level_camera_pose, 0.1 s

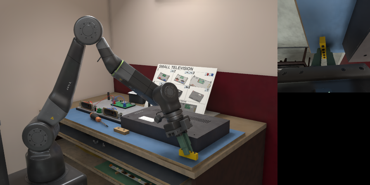R 162 438 906, 32 91 -28, 65 0 76, 13. Base. Camera 482, -1 23 97, 100 4 0
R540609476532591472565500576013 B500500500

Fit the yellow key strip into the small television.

R539602480535590474562499578000
